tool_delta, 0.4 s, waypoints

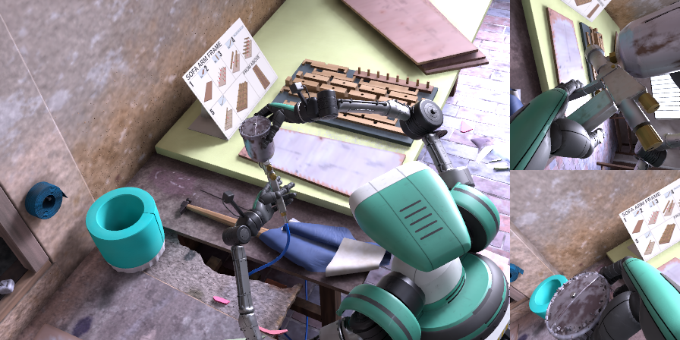R -120 1019 1144, -78 51 -37, -39 6 92, 76, tips 14 -14 122, 24 76 129, 4 77 126, -21 74 123, -40 58 111. L -36 1139 1040, 92 -18 35, 23 -48 -85, 83, tips 17 -46 122, 21 -137 103, 1 -151 104, -13 -47 116, -22 -43 101. Base. Camera 1445, -9 71 70, 99 12 0

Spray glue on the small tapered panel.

R539491555508504470485t501529505i498484498m500488497r503489497l509494499 L501473446517504524485t501484493i503502502m501502502r502505496l501502499 B500500500
